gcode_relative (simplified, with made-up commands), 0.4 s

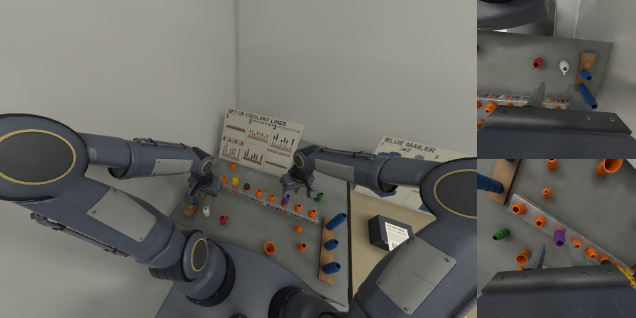R 435 -34 147, 0 0 -100, -62 79 0, 45. L 276 265 160, 0 0 -100, 0 100 0, 45. Base. Camera 43 33 742, 60 26 -75, 40 -92 0

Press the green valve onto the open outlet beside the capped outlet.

T1 G91 G1 X33.1 Y-43.1 Z3.6 A0.1 B-0.1 C22.8 S58.7
T2 G91 G1 X-29.5 Y26.1 Z-7.1
